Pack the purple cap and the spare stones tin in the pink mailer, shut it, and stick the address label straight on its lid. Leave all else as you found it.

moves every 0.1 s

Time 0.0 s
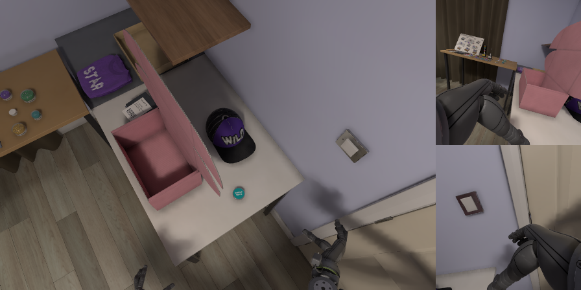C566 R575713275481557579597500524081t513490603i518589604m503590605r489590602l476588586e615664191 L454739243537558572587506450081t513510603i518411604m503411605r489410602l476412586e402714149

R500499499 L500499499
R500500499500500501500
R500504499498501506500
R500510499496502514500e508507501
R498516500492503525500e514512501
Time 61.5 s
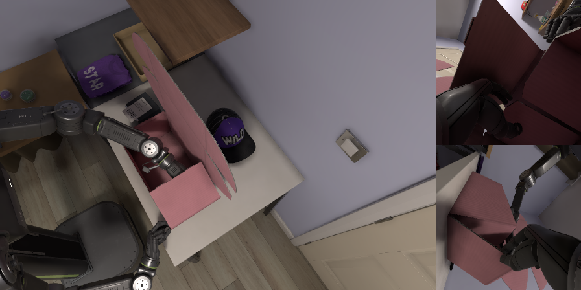C566 R456766284577514563454444569000t514534604i521544606m505550602r491536547l482535543e364755225 L474758319551584481450547573044t512489604i520433606m506432605r492466555l482467550e373713367

L487509518
L480500524502499499500
L479497526502499498500e483494532
L482498529503498498500e484493529
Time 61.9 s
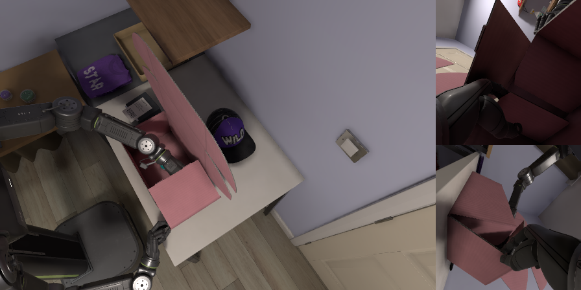C566 R456766284577514563454444569000t514534604i521544606m505550602r491536547l482535543e364755225 L470761327552584484450545574045t512489604i520433606m505431605r492466555l482467550e368714374

L486498530504497497500
L490499531505497497500
L494500532505497496500m501503500
L500500533505497496500
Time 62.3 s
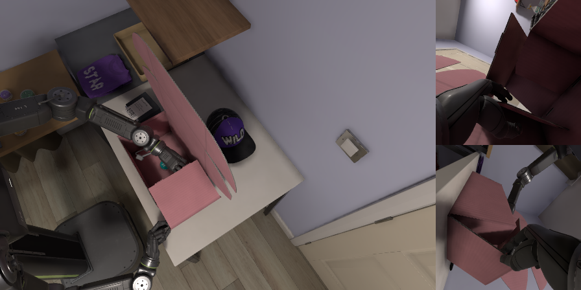C566 R456766284577514563454444569000t514534604i521544606m505550602r491536547l482535543e364755225 L466761338556582491449543574045t512489604i520433606m505430605r492466555l482467550e364712382

L504500532505497496500m500504500
L507501529505497496500
L509501524505498497500m499503499
L507500515
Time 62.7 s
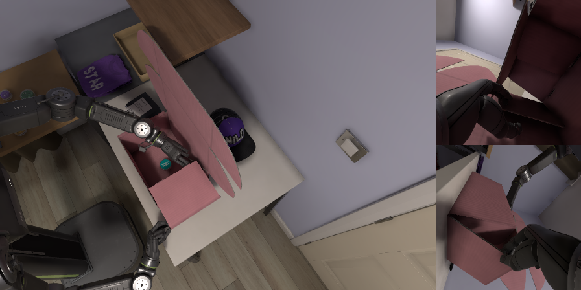C566 R456766284577514563454444569000t514534604i521544606m505550602r491536547l482535543e364755225 L469761348560580497449541575044t512489604i520433606m506433605r492466555l482467550e362715382

hold
hold
L499499500500499499500
hold
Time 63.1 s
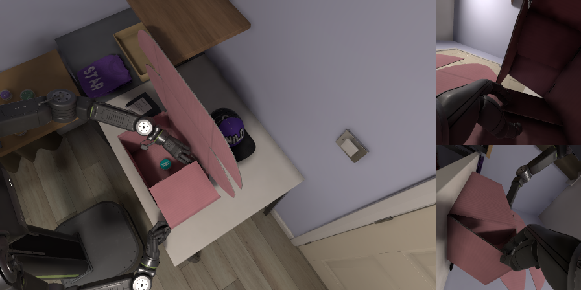C566 R456766284577514563454444569000t514534604i521544606m505550602r491536547l482535543e364755225 L470761350560580499449540576043t512489604i520433606m505434605r492466555l482467550e362715381

Lm499500500
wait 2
Lm500499501
Rt502519492
L499498501
Lm500499500
Lm500499500
Lm500499500
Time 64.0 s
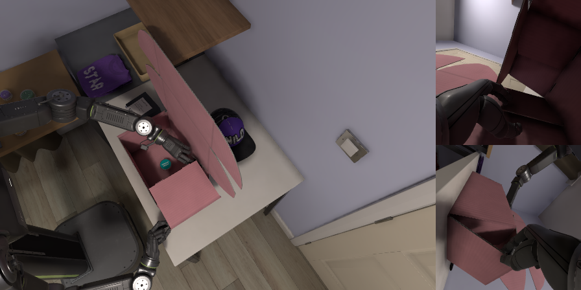C566 R456766284577514563454444569000t513534604i521544606m505550602r491536547l482535543e364755225 L470761350561579499448541575044t512489604i520433606m506432605r492466555l482467550e362715381

hold
hold
Lm500499500
hold
hold
hold
hold
hold
hold
hold
hold
Lm499500500
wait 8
Lm500500499
hold
hold
hold
Lm500500501
hold
hold
hold
hold
hold
hold
Lm501501500
hold
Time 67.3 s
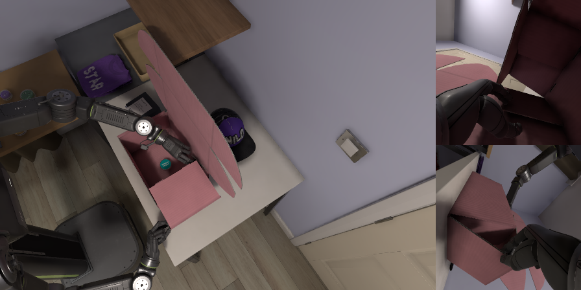C566 R456766284577514563454444569000t513534604i521544606m505550602r491536547l482535543e364755225 L470761350561579499448541575044t512489604i520433606m505432605r492466555l482467550e362715381

Lm500501500
hold
hold
hold
hold
hold
hold
Lm499500500
hold
hold
hold
hold
hold
hold
hold
hold
hold
hold
hold
hold
hold
hold
hold
hold
hold
hold
hold
Lm500500499
hold
hold
hold
Lm500500501
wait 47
Rt501519491i495484493
hold
hold
hold
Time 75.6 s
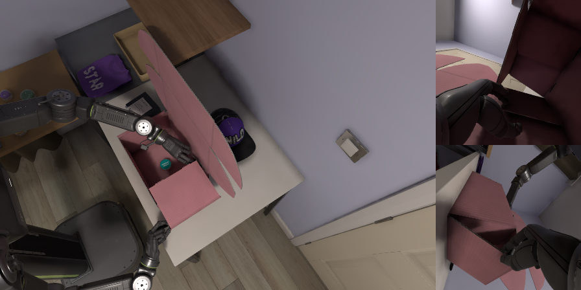C566 R456766284577514563454444569000t513534604i521544606m505550602r491536547l482535543e364755225 L470761350561579499448541575044t512489604i520433606m505432605r492466555l482467550e362715381

hold
L488495509
L476490519
L463484525501501502500m500501499e472476539
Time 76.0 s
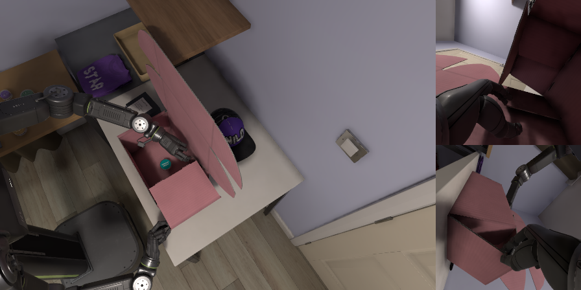C566 R456766284577514563454444569000t513534604i521544606m505550602r491536547l482535543e364755225 L467760353561579499448541575044t512489604i520433606m505432605r492466555l482467550e359714385

L455481523502501505500e470465542
L450479518503502507500e472455540
L448479513503502509500m500499500
R499500499 L447478511503502510500m500499501
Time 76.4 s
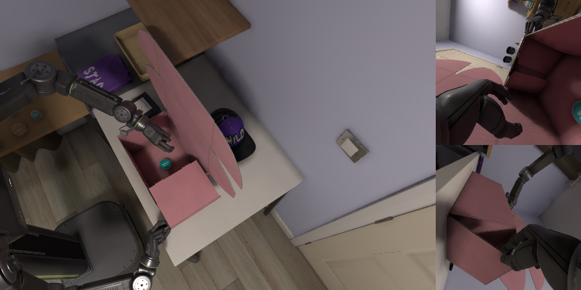C566 R456766284577514563454444569000t513534604i521544606m505550602r491536547l482535543e364755225 L451753360556583501447535577044t512489604i520433606m505433604r492466555l482467550e349700399

L447478511503502510500
L447478511504502510500
L448479511504502511500
Rt502518492 L453483511507501516500e480450507
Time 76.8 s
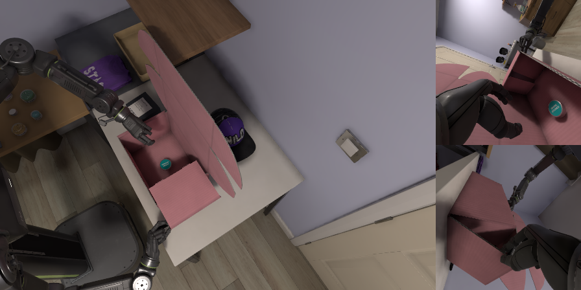C566 R456766284577514563454444569000t513534604i521544606m505550602r491536547l482535543e364755225 L431745365545589505445524580044t512489604i520433606m505432605r492466555l482467550e338682407

L458487513509501521500e490449500
L467492515512500526500e503457494
L474496515514499529500e509475493
L478498515515499530500e514485492
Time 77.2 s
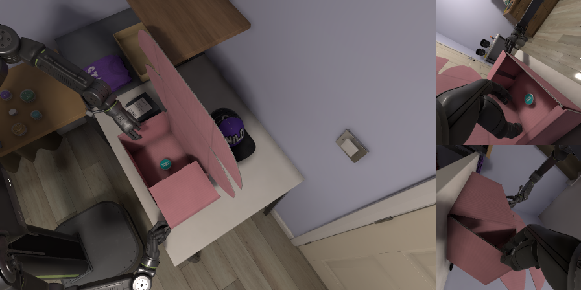C566 R456766284577514563454444569000t513534604i521544606m505550602r491536547l482535543e364755225 L420743370521596516442499582044t512489604i520433606m505432605r492466555l482467550e337668406

L480501515515499529500
L483506513513499524500
L487511509510499519500
L492510505e513504495
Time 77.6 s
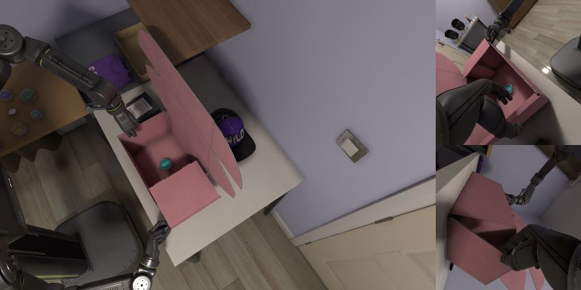C566 R456766284577514563454444569000t513534604i521544606m505550602r491536547l482535543e364755225 L413745376490594532446468578044t512489604i520433606m505432605r492466555l482467550e343664403

L496506502
L498502500501500502500
hold
hold
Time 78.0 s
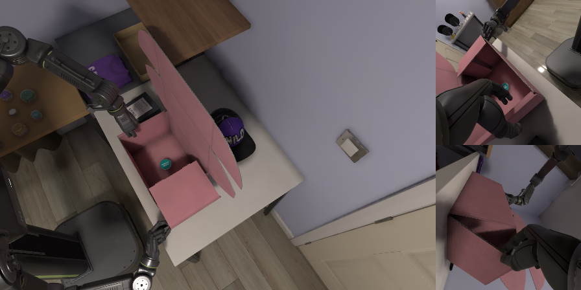C566 R456766284577514563454444569000t513534604i521544606m505550602r491536547l482535543e364755225 L412747376487593533447465578044t512489604i520433606m505432605r492466555l482467550e344666403

Rt502514495i495487495 L503503500500501500500t501497501i500503500m500503500
Rt501505498i498496498 L507507502500502499500t501495501i500505500m500505500
Rt500499500i501500500m500501500 L508511502t500495500i500505500m500505500
Rt501499500i502501500m500502500 L506514501t500495500i500506500m500505500
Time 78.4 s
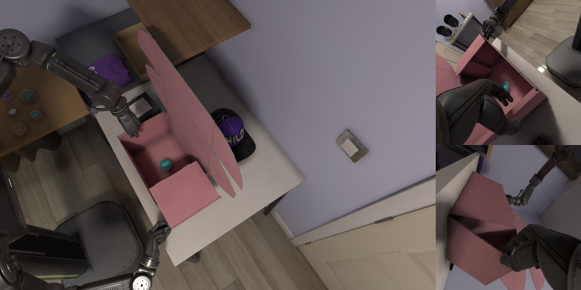C566 R456766284577514563454444569003t512532604i520544606m505551602r491536547l482535543e364755225 L415749377489594533448466578035t513485605i520437606m505437605r492466555l482467550e346667402

Rt501499500i501503501 L503515501500501500500t500495500i500506500m500505500
R498499498500500501500t500499499i501504500m500503500 L500515500t500495500i500506500m500505500
R492496491499497506500t500494499i501508499m500507501r500499501l500499501e498495482 L499510500t500495500i500507500m500505500
R487490484498493512500t500487500i500517499m500514503r500500503l501498502 Lt500495500i500507500m500505500
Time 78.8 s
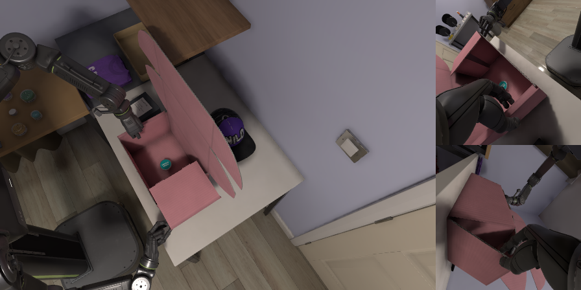C566 R454766283575518564455443569011t513529604i521548607m505556602r492536548l482534543e363755224 L415754377488594533449466579022t513479605i520445606m505443605r492466555l482467550e348671402

R493478482500489518500t500483500i500517499m500519503r500498505l500499504 Lt500495500i500507500m500506500
R506468487504487522500i499515499m500514502r500499503l500499503 Lt500495500i500507500m500506500
R518466495506486523500m500506501r500498503 Lt500494500i500502500m500506500
R525472504507486522500t500497500i499503499m500500501r500499503l500500503 Lt500494500i499500499m500506500
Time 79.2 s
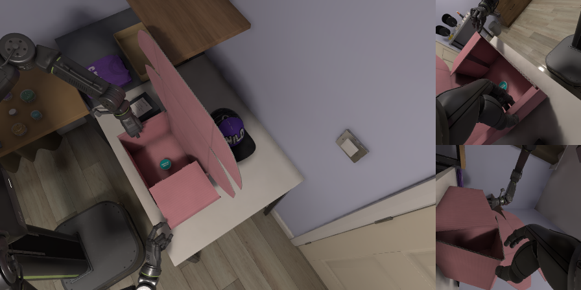C566 R456757279558532575462429559042t512514604i520566605m505572605r492534552l482533546e370750212 L415754377489594533449466579013t513475605i521449606m505450606r492466555l482467550e348671402

R529486514508488518500m500497500 Lt500499500m500506500
R530499522508491514500m500496500 Lt500493497i499508498m500503498
R529507528507492512500m500496500r500500502l501500501e545499527 Lt501484494i499511497m499506496r500500498l500500498
R525508532504492510500m500496500 Lt502475490i498514496m499509494
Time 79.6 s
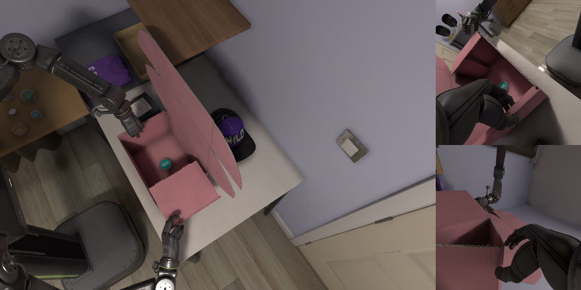C566 R466756287542533585469418548041t512513604i520566605m505567605r492533555l482533549e386749217 L415754377489594533449466579010t513474605i520451606m505451605r492466554l482467549e348671402

R510500534496490508500l500500501 Lt502475490m499510495r500500497l501500498
R494492535488487505500l500500501 Li497513495l501500498
R482486536481484503500 Lr500500498
R478485536477483502500 Lr500500498l500500498
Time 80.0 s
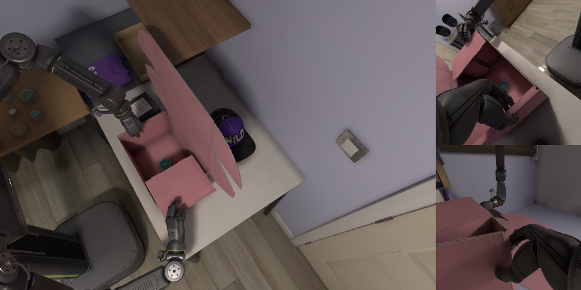C566 R465755300525548584466423554040t512513604i520566605m505566605r492533556l482533550e397746219 L415754377489594533449466579009t513474605i519452606m505452605r492466552l483467547e348671402

R479487534477484502500e534477492
R482490529479487501500t500501501 Lr499500498l500500498
R487494518486491501500
Lm500509496r500500498l500499498
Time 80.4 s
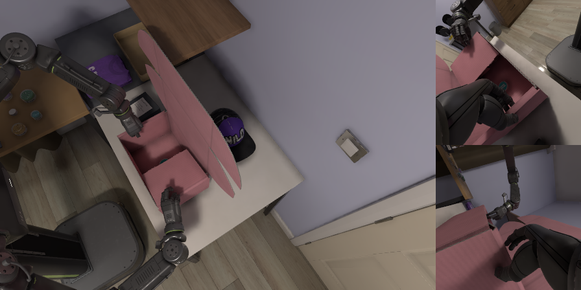C566 R459752309512566574459436565040t512513605i520566605m505565605r492533556l482533550e407739217 L415754377489594533449466579009t513474605i519452606m505452605r492467550l482467545e348671402

R496498502
Rt501501500
Lr500499499l500499499
hold
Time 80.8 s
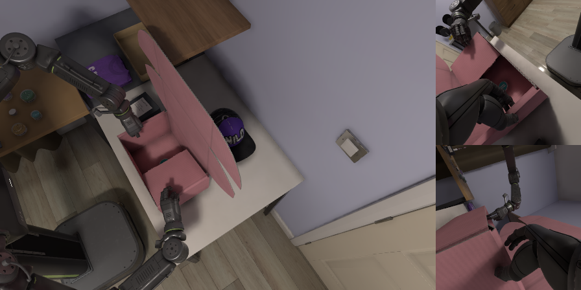C566 R459752309512567574459436565040t512513605i520566605m505565605r492533556l482533550e408739217 L415754377489594533449466579009t513474605i519452606m505452605r492466548l482466543e347671402

hold
Rt501501499
R498499501 Lr499499499
hold
Rt500501500
hold
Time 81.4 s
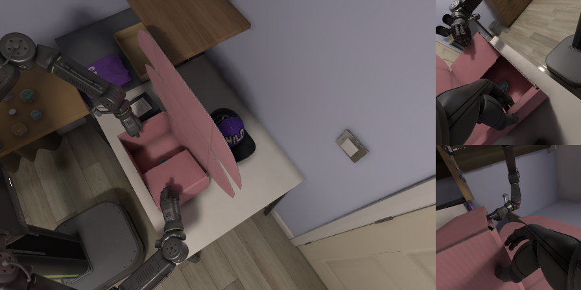C566 R459752309512567574459436565040t513513604i520566605m505565605r492533556l482533550e408739217 L415754377489594533449466579009t513474605i519452606m505452605r491465547l482465543e347671402

hold
R497504504495497501500t500501500i500496500m500495500
R496508507489494502500t499500500
R496508508485492502500t500499500i500496500m500495500
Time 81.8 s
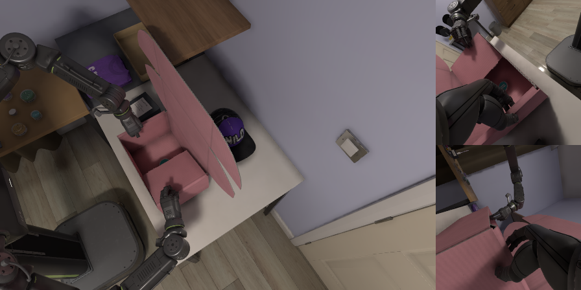C566 R458754311508572569457440567036t512513604i520563605m505561605r492533556l482533550e410738218 L415754377489594533449466579009t513474605i519452606m505452605r491465547l482465543e347671402

R498505506483491502500i500496500m500495500
R500503502482492503500i500501500m500495500
R501502500483493503500t500502500m500499500
R502502499484494504500t501509499i500498500m500497499r500500499l500500499
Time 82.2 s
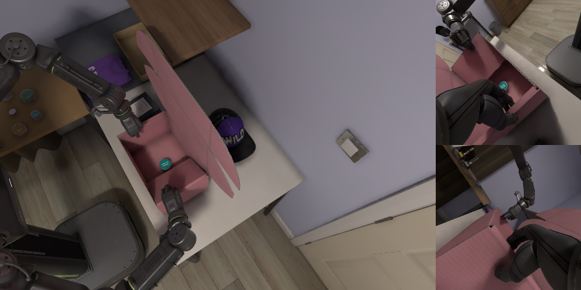C566 R458756311500583555452451573035t512512604i520563605m505558605r492533556l482533550e417732221 L415754377489594533449466579009t513474605i519452606m505452605r491465547l482465543e348671402

R502500498486495504500r500500498e519483509
R502500497490496503500t501508499i500496500m500497499l500500498
R502499496495497502500i500496500m500495499r500501498e512486502
R502499495t500506499m500494498e508490499
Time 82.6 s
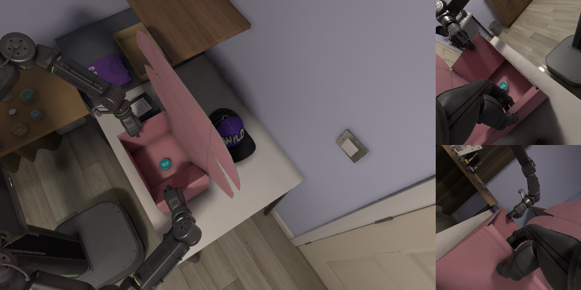C566 R459756310493590543450459576026t513519604i520559605m505557605r492534553l482533548e423727223 L415754377489594533449466579009t513474605i519452606m505452605r491465547l482465543e347671402

R502499495t500507499i500496499m500493498r500501498l501500498e506491497
Rt500508499i500495499m499492498r500500498e503495499
Rt500507499i499493499m499490497r500500498l500501498
R500499498t500507498i499493498m499489496 Lt502477491i498514494m499509496r500499500
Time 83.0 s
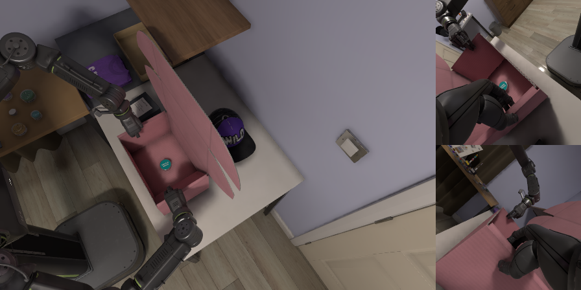C566 R459756309493590543450459576019t513524603i520556605m505555605r492534551l482534546e424725222 L415754377489594533449466579009t513473605i520451606m505451605r491465547l482465543e348671402

Rt500508498i499492498m500488495
R500498499500501500500t501509498i499492498m500488496
R500498499t501509498m500488496
Rt501510497i499493498m499489495r500501499
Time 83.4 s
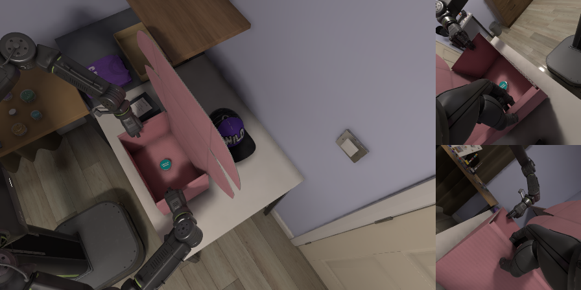C566 R459757309493590543450459577009t513529603i519551604m506551605r492534551l482534546e424725222 L416754377489594533449466579009t513473605i521452606m504451605r491464547l482465543e348671402

Rt501511497i500493499m499488495
Rt501512496i500493498m499487494
R499498499499500500500t501513496i499492498l500500499
R499498500493498499500t501515495i498491497m499485493r500500499e509491504
R499497501485497498500t501516494m498485492r500500498l500500498e516481508
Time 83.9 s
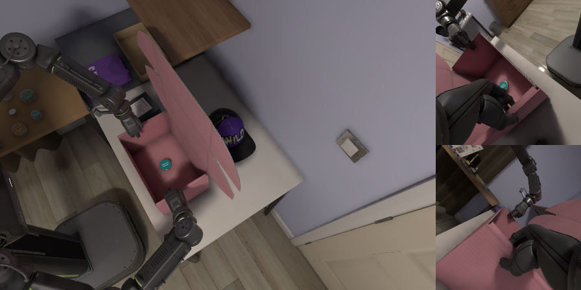C566 R459757309492592538449463578008t513529603i519549604m507549605r492535550l482534545e424724222 L416754376489594533449466579009t513473605i521452606m504451605r491464547l482465543e348671402

R500497502480497498500l500501498e521473511
R500498503478498498500t501515494m499486493r500501498e522470514
R499500503479499497500t502515495m502487494e520471514 Li496515494
R499502502482499496500t502514495i500493497m502488494
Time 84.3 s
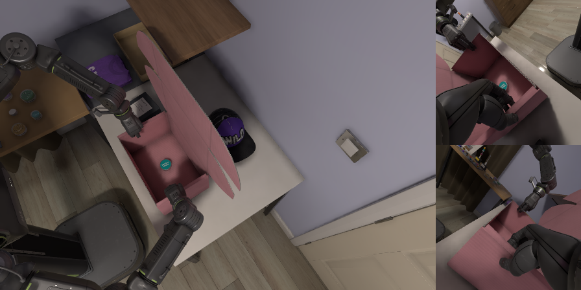C566 R459757310494598517446482583007t512529603i518549604m506548604r492536548l481535543e432715226 L416754377489594533449466579009t513473605i520452606m504451605r491464547l482465543e348671402

R499503500488500497500i500494498m499489495e510484510
R499505499494500498500
R499507498t501514495m499490495
R499508498
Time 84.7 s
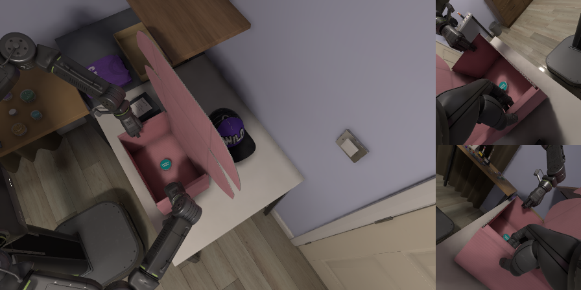C566 R459757310497600507446492584007t512529603i519549604m507548604r492536547l481535543e434711228 L415754377489594533449466579009t512473605i519451606m504451605r491464547l482465543e348671402

R499509498t501513495
R499510499
R499510499
R500510499
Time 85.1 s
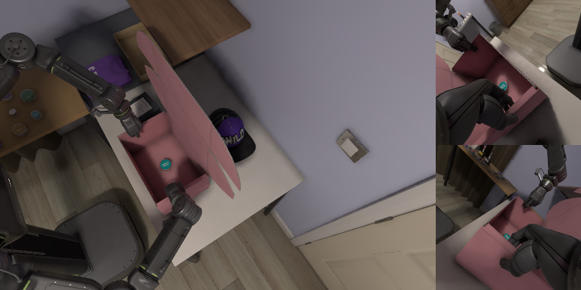C566 R459759310497600507446493584007t512529603i519549604m507548604r492536547l481535543e434711228 L415754377489594533449466579009t512473605i519451606m504451606r491464547l482465543e348671402

R500510499
R499510499t502515495m498492497
hold
R499509499499500501500
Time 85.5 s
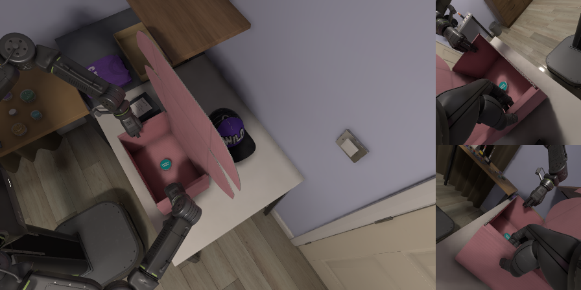C566 R459759310497600507446493584008t512528603i519549604m506549604r492537547l481535543e434711228 L415754377489594533449466579009t512473605i519451606m504451606r491464547l482465543e348671402

hold
hold
R499508497t503517494m499491496 L499500501502500501500t502483494i499513495m500507496
R498506496499501501500t503518493i499493497m499490496 L498501501503500502500t501494499i500504499m500503499
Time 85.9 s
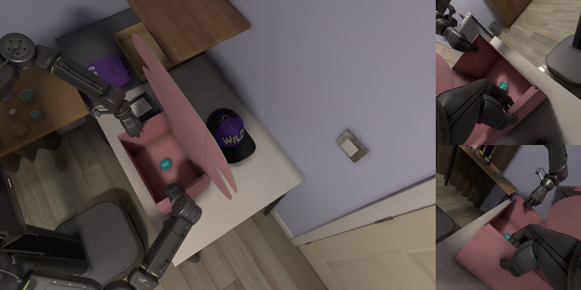C566 R459759310497600506445493584008t512528603i519549604m506549604r492537547l481535543e434711229 L415754377489594533449466579009t512473605i519451606m504451605r491464547l482465543e348671402

R498503496 L499502500506500504500t500501500i500499500m500499500
R498500497t503518493i499492497 L499502500508500505500t500501500i499499500m500499500
R498498497499500501500 L499503500509500506500t500502500i499499500m500498500e513500492
R498496498e502496500 L499502500508500505500t500502500i499499500m500498500
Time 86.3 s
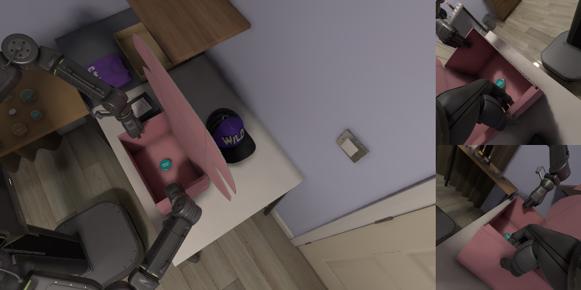C566 R459759309496600505446494584008t512529603i520550605m506550605r492536547l481535543e434711228 L415755377484590541451456576015t512475605i519448607m504448606r491464547l482465543e351669400

L498502500t500504499i499497499m500496500
Rt502515494i498492497 L498501500503499502500i499497499
Rt502514495 Lt500501500m499497500
Rt502511497i499494498m499491496
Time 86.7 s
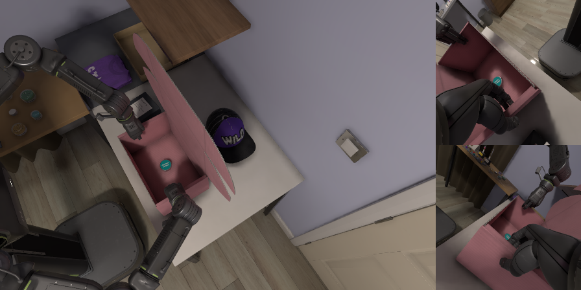C566 R459758309496600505446494584008t512529603i519550605m506549605r492536547l481535543e434710227 L415755377481588544452453574021t512478604i517444606m503444606r491464547l482465543e353669398

R499498500t501508498i500496499m499493497 Lm499500500
Ri500497499 Lm500501500
Rt502508498m499494498 Li501500500
hold
R499498499 L498501499i501501500
Rt501508497 Li500501500
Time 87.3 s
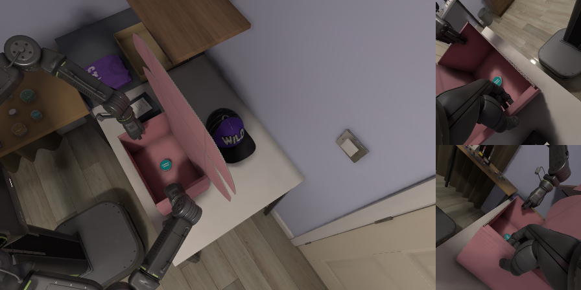C566 R459758309496600505446493584009t512528604i520550605m505549606r492536547l481535543e434710228 L415755377481588544452453574021t512478605i518444606m503445606r491464547l482465543e353669398

Rt501507497i500498499 Lm501501500
Rt501507498m500494497
Ri499497499
Rt502510497i499496499m500493496 Li500501500
Rt502511496m500492496 L498499500500501499500t500494500i502501500m501501500r500502508l500502507
Rt502512496i499494498m500491496 L498498500499501499500
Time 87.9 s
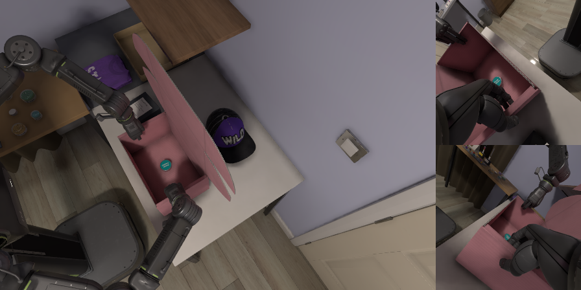C566 R459758309496600505446493584009t512528603i519550605m506549605r492536547l481535543e434710227 L415755376482588544452453574018t512475605i519445606m505445606r491466551l482467546e353670398

L498498500499501499500t500494500
L498499500499501499500t500494499
Ri500495499 L497499501495500497500t501493498i499506499m500505498
L497499501489500493500t502481492i498513496m500511495r500500498l501500498
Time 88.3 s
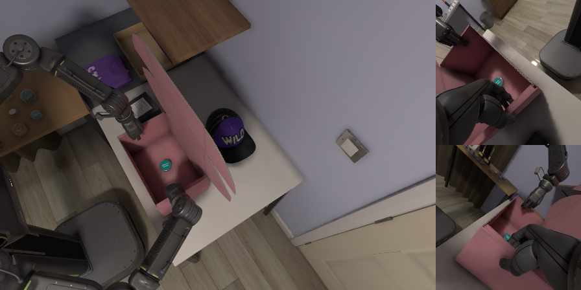C566 R459758309496600505446493584009t512528604i519549605m506549605r492536547l481535543e434710227 L415755377484589542452455575014t512471605i520444606m505445606r491466555l482467550e352670399

Rt501510497i500496499m499492497 L496498502484500490500t504471485i497519493m499517492
L496498503482500488500t504469483i497519492m499518491r500500497
Rt501509497i499497499m499493497 L496498504481500487500l501500498
Rt501508498i499498499m499494497 L497499504481500487500r500500498
